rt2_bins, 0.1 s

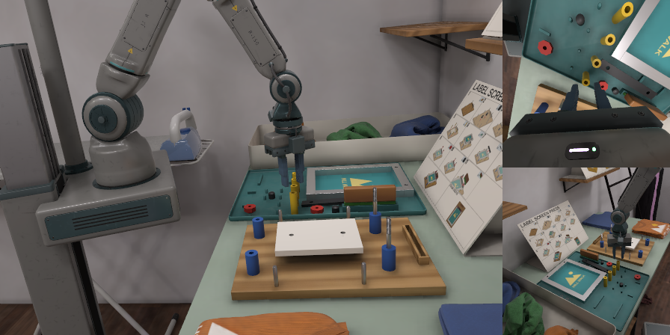R 447 -127 895, 0 0 -100, 98 18 0, 30. Base. Camera 148 -1045 1256, 20 93 -32, 96 -25 -10

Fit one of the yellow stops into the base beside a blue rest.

0 128 128 118 128 128 128 186 128 128 128
